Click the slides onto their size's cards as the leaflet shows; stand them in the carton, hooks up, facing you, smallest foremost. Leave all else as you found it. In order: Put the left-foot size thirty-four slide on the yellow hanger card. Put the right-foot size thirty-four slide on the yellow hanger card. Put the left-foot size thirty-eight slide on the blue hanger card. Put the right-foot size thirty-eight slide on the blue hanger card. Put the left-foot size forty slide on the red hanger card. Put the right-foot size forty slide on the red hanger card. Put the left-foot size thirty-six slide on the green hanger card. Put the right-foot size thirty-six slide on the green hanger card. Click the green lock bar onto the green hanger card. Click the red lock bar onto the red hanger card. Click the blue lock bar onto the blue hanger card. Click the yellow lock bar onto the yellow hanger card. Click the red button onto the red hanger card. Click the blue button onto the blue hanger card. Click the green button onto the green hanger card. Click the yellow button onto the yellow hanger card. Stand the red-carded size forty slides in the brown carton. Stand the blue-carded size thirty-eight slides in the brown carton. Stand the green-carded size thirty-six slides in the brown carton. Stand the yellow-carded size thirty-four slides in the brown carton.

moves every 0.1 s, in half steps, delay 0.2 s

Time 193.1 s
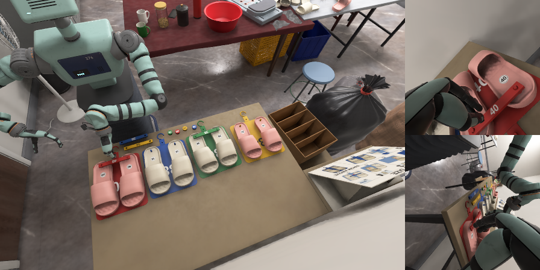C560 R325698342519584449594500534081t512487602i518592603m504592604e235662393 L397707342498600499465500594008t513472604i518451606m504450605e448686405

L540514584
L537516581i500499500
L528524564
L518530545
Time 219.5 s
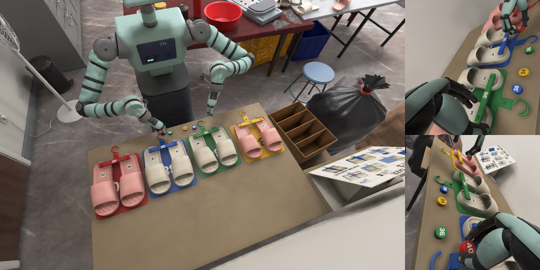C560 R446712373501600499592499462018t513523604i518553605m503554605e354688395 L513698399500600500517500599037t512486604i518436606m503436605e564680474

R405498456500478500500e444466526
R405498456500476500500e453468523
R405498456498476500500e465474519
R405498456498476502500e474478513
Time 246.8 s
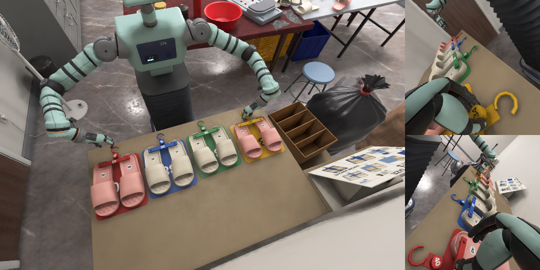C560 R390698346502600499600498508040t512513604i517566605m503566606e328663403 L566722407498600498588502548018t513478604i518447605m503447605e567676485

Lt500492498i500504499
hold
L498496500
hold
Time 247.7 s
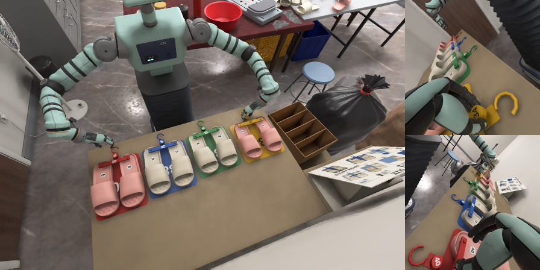C560 R390698346502600499600498508040t512513604i517566605m503566606e328663403 L566722406499600498588502548019t513478604i518447605m504447605e567676485

L499510504
L498506502
hold
hold
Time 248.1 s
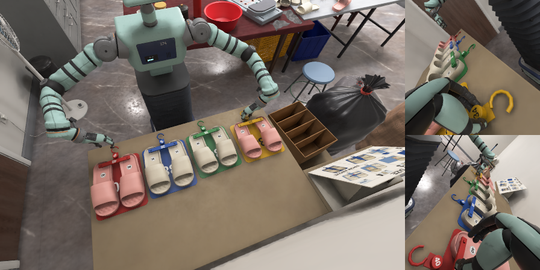C560 R390698346502600499600498508040t512513604i517566605m503566606e328663403 L566725407499600498588502548019t513478604i518447605m504447605e567677486

hold
L500498502t500496499i500502499m500502499
L500500502t501500500i500501500m500501500
L500500500t500501500i500499500m500499500
L502498500t500502500i500498500m500498500
Lt500502500i500497500m500497500
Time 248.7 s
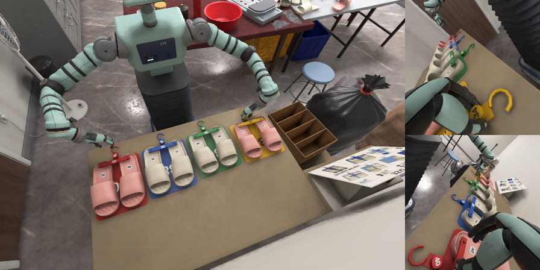C560 R390698346502600499600498508040t512513604i517566605m503566606e328663403 L566725407499600498588502548020t513479604i518446605m504446605e567677485

L500496502t500503500i500497500m500497500
L500484502t500504500i500493500m500494500
L500472502t500496500i499504500m500503500
L498476500t500494500m500505500
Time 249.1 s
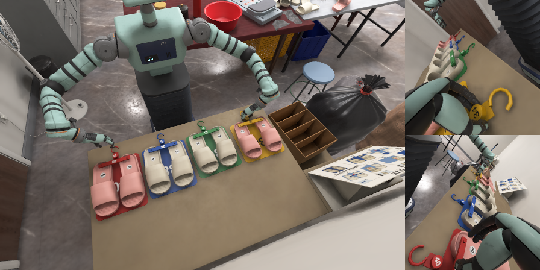C560 R390698346502600499600498508040t512513604i517566605m503566606e328663403 L567726407499600498588502548025t513481604i518443605m504444605e567677485

L498488500i500506500m500505500
Lt500494500i500506500m500506500
L500496502i500506500m500506500
Lt500496500i500506500
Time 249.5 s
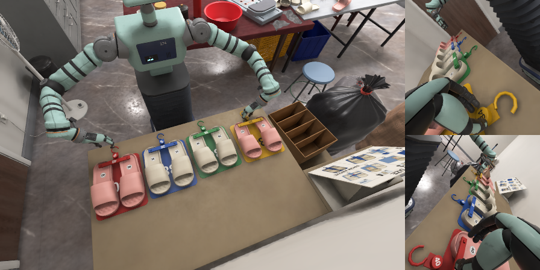C560 R390698346502600499600498508040t512513604i517566605m503566606e328663403 L566722407499600498588502548019t513477605i518446606m504446606e567675485

Lt500495500i500507500m500506500
Li500507500m500506500
L498500502t499495500m500506500
L498512502t499495500i500504499
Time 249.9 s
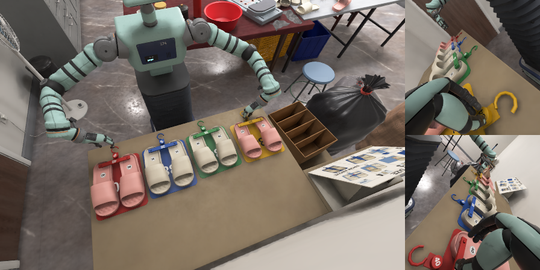C560 R390698346502600499600498508040t512513604i517566605m503566606e328663403 L567722407499600498588502548008t513473605i518453606m504452606e567675485

L498522502t500495500
L498520502t500494500
L500520502t500496498i500502499m500501499
Lt501491497i499505498m500502498
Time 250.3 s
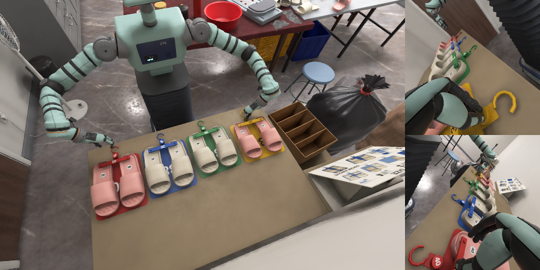C560 R390698346502600499600498508040t512513604i517566605m503566606e329663403 L566722407499600498588502548000t513469605i518458605m504458606e567676485

Lt502488495i499507497m500503498
R500496498 L500514500t502487496m500503499
R482496493 L498488500
R461496487 L498454500
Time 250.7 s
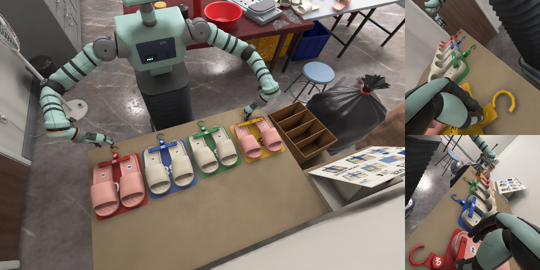C560 R390698346502600499600498508040t512513604i517566605m503566606e329664402 L567723407500600498588501548000t513467604i517459605m504460604e567676485

R440496482 L494418499
R428496483 L482404499496500499500t502491497m500501499
R432496486 L455424486491500496500t501502500i500495501m500491502
R449496487 L427456468487502494500t500524503i501473504m499476504
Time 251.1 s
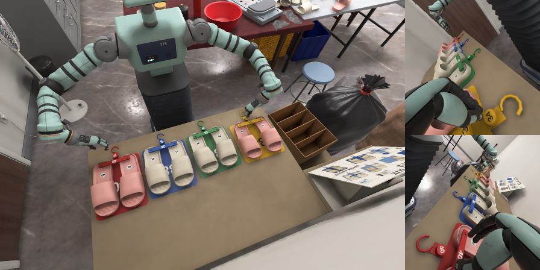C560 R382698343502600499600498508040t512513604i517566605m503566606e327662404 L566714406499600498588502548000t512465604i518459605m503460605e569671486

R474498490 L413480459483504495500t500539501i501464502m500460501
L409492457483504495500t500537500i500464499m500468500e487536474
R500498502 L409494457483502495500i499478497
L407494458481502493500m501489498
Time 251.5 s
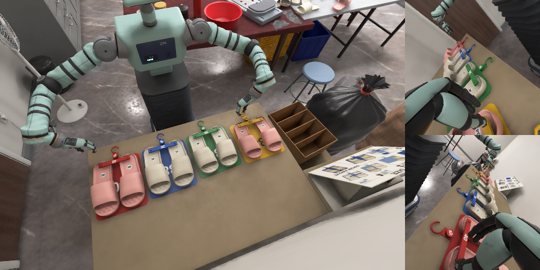C560 R371698339502600499600498508040t512513604i517566605m503566606e327661404 L552703400504599489588502547031t512482607i518438609m503439608e570669485

L405494460481504493500
L405494460482504493500m500496499
L407496458482504493500e468538445
L407496456481504493500t500501500e461540442
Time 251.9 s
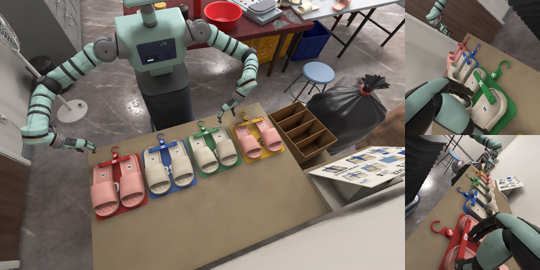C560 R371698339502600499600498508040t512513604i517566605m503566606e326661404 L532702390509597476590503544076t512505605i517416606m504417606e566676477

L407496458481502493500e459536440
L407496460482502493500e454534439
L407496460482504491500
L407496458480504491500
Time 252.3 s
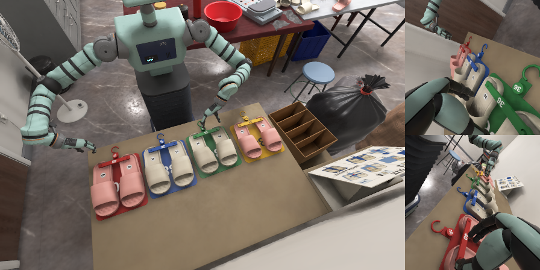C560 R371698339502600499600498508040t512513604i517566605m503566606e326661404 L512702379514592464591503542078t512506605i517416606m503416606e559683464

L407496458481502493500
L407496460482502493500e431526443
L409498459482504491500e427524446
L409498457482504491500e426518448
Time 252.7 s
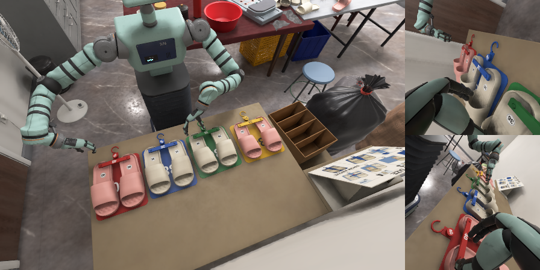C560 R371698339502600499600498508040t512513604i517566605m503566606e326661404 L491701369518586452592503540078t512506605i517416606m503416606e547689451

L407498458482504493500
L407496460481504493500
L409496459480502491500
L409498459482502491500
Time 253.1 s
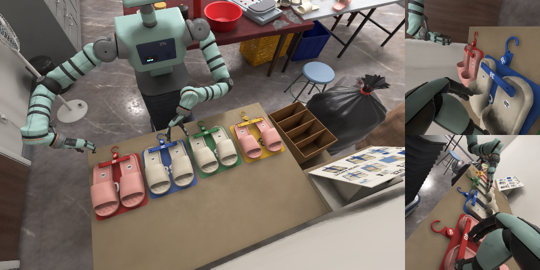C560 R371698339502600499600498508040t512513604i517566605m503566606e326661404 L471701359522578441593502537078t512506605i517416606m503416606e531693439

L407498460482504491500e435474455
L409498459480504491500e439468456
L422498463482504493500
L436498471487502494500
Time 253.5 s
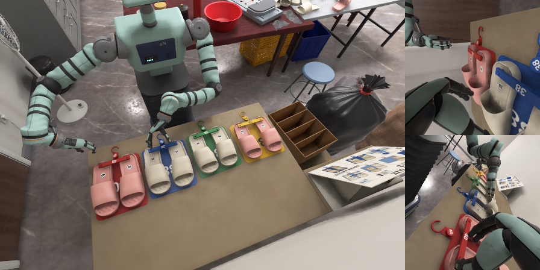C560 R371698339502600499600498508040t512513604i517566605m503566606e326660404 L451700349525568431594501535078t512506605i517416606m503416606e516690429

L465498486
L489498498498502498500
hold
hold
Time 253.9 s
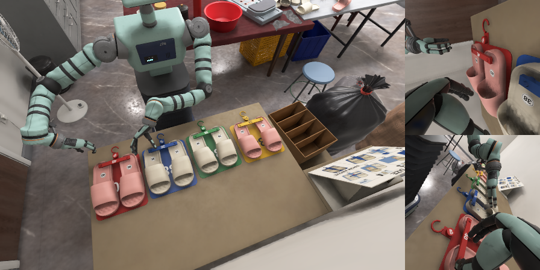C560 R371698339502600499600498508040t512513604i517566605m503566606e326660404 L437700342527560425594500534078t512506605i517416606m503416606e505687424

hold
hold
L503498504
hold
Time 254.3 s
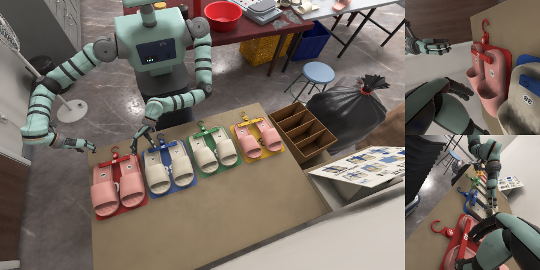C560 R371698339502600499600498508040t512513604i517566605m503566606e326660404 L437700341526560424594500533078t512506605i517416606m503416606e505687424

hold
hold
B501497500
B503487500
B507472501
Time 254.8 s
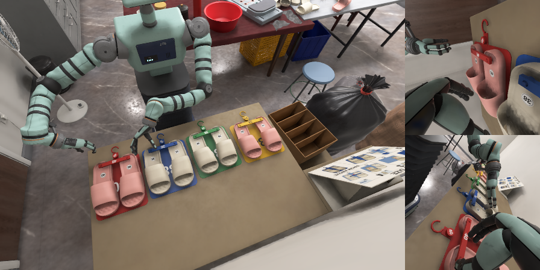C560 R371698339502600499600498508040t512513604i517566605m503566606e326660404 L437700342526560424594500533078t512506605i517416606m503416606e505687424

B511460501
B513451500
B513446500
B514445501
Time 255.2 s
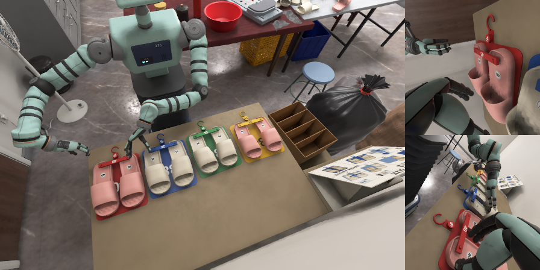C560 R363697334501600499600499508040t512513604i517566605m503566606e317661397 L429699336526560424594501533078t512506605i517416606m503416606e495687418

B513449501
B511457500
B508469500
B504483500
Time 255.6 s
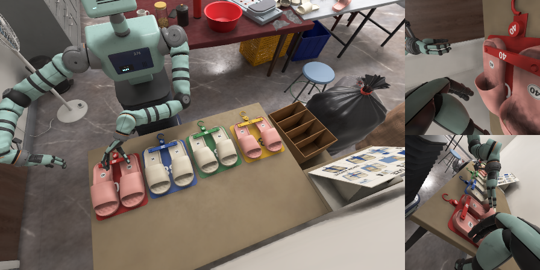C560 R341698319502600499600498508040t512513604i517566605m503566606e297660384 L407700322527560424594500533078t512506605i517416606m503416606e475687405

hold
hold
hold
hold
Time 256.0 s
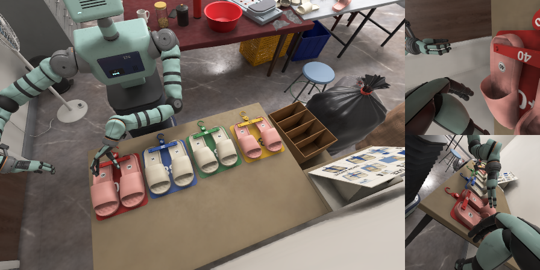C560 R334698314502600499600498508040t512513604i517566605m503566606e289660380 L400700317527560424594500533078t512506605i517416606m503416606e468687400

L493500497500500500500
hold
hold
hold
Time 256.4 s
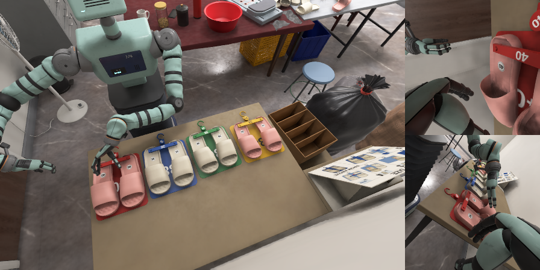C560 R334698315502600499600498508040t512513604i517566605m503566606e290661379 L400700317527560424594500533078t512506605i517416606m503416606e468687400

hold
hold
Le510480488
L498496502e527448471
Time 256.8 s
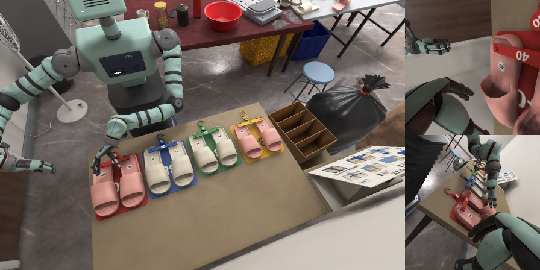C560 R335698315502600499600498508040t512513604i517566605m503566606e289660380 L400700317527560424594500533078t512506605i517416606m503416606e468687400

Le536422461
Le531410460
Le520404464
Le507402470
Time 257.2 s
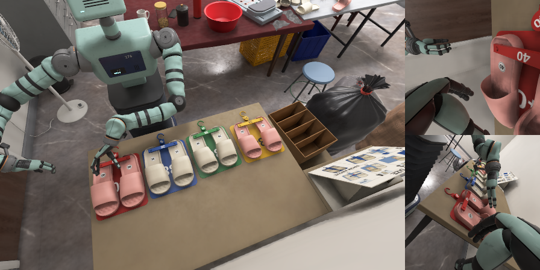C560 R334698315502600499600498508040t512513604i517566605m503566606e290661379 L400700317527559424594500533078t512506605i517416606m503416606e473677395

L503496504e495402474
Le493428483
L502498502
L502496502
